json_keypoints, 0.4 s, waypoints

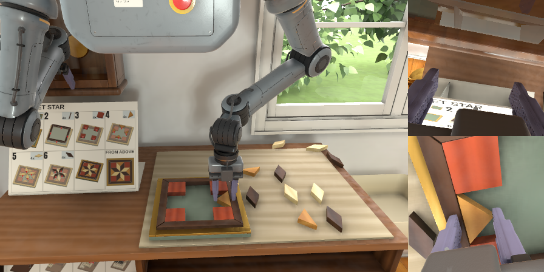R 62 -163 51, 0 0 -100, 0 100 0, 43. L 336 381 323, 56 0 -83, 0 -100 0, 94. Base. Camera -678 -65 595, 90 -5 -42, -5 -100 0
{"right": {"points": [62.1, -163.6, 171.4, 62.3, -194.6, 51.2, 62.2, -131.6, 51.5]}, "left": {"points": [268.0, 381.0, 422.5, 335.5, 323.6, 323.5, 335.6, 437.6, 323.1]}, "base": [0.0, 0.0, 0.000]}

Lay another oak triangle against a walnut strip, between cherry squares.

{"right": {"points": [59.4, -170.0, 184.1, 59.4, -201.0, 63.9, 59.4, -137.9, 64.2]}, "base": [-0.1, 0.0, 0.000]}
